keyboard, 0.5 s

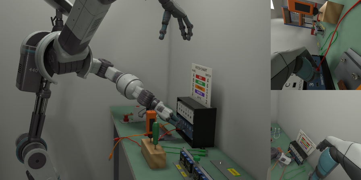R 181 13 1364, 0 100 0, 86 0 50, 119, tips 21 -14 152, 30 130 154, 6 130 155. L 253 508 1539, 77 64 7, -25 19 95, 0, tips 23 -45 154, 24 -73 156, 9 -56 78. Base. Camera 1470, 0 19 98, 100 -2 0

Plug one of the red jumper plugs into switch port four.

L> d5 r1 w4 i6 e5 j3 thumb 0 -10 -5 index 2 10 -5
